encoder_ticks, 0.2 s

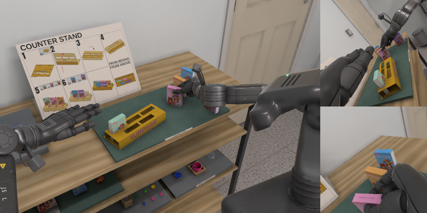R joints 106 27 -94 95 -151 69 -28, 703 -47 85, 64 56 -53, 66 -75 0, 5, tips 15 32 124, 16 59 125, 6 44 71, -10 40 63, -21 39 57. L joints 62 74 -20 90 -51 76 132, 496 357 148, 23 -43 -87, -41 77 -48, 30, tips 55 -104 75, 27 -143 97, 4 -153 102, -17 -140 103, -40 -120 88. Torso joints 154. Base. Camera -110 377 697, 73 -32 -60, -40 -92 0
3251,2360,982,3131,332,2836,1731,5,15,32,124,16,59,125,6,44,71,-10,40,63,-21,39,57,2750,2893,1817,3074,1470,2908,3555,30,55,-104,75,27,-143,97,4,-153,102,-17,-140,103,-40,-120,88,154,0,0,2048

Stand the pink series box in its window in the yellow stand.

3266,2381,993,3140,354,2779,1687,0,16,43,121,18,48,122,6,44,69,-10,40,60,-20,40,55,2750,2893,1817,3075,1470,2908,3555,30,55,-104,75,27,-143,97,4,-153,102,-17,-145,97,-39,-123,85,154,0,0,2048
